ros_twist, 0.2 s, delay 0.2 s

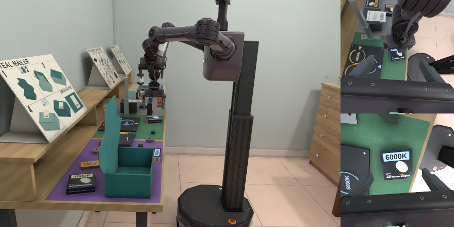R 435 3 85, -1 0 -100, -97 -26 1, 110. L 447 120 299, 0 -65 -76, -100 -2 2, 102. Base. Camera 370 1581 504, -2 -96 -28, -100 1 3

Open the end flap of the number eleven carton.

right_twist: {linear: {x: 0.000, y: 0.000, z: 0.000}, angular: {x: 0.00, y: 0.00, z: 0.00}}
right_gripper: {position: 0.110}
left_twist: {linear: {x: 0.000, y: -0.002, z: -0.001}, angular: {x: 0.00, y: 0.00, z: 0.00}}
left_gripper: {position: 0.102}
cmd_vel: {linear: {x: 0.000, y: 0.000}, angular: {z: 0.00}}
